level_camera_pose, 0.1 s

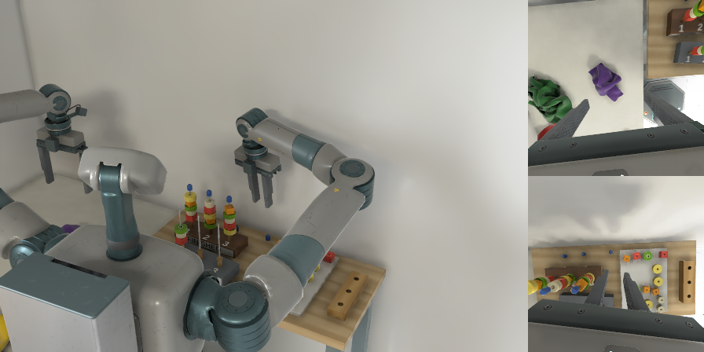R 2 901 1473, 10 99 14, 78 1 -63, 35. L -556 860 1491, 0 100 0, 92 0 -40, 128. Base. Camera 1090, 0 49 87, 100 -1 0
R501725618510599514578501437035 L361715623500600500592500460128 B500500500

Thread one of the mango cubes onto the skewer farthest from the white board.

R511738620512598512571500429035
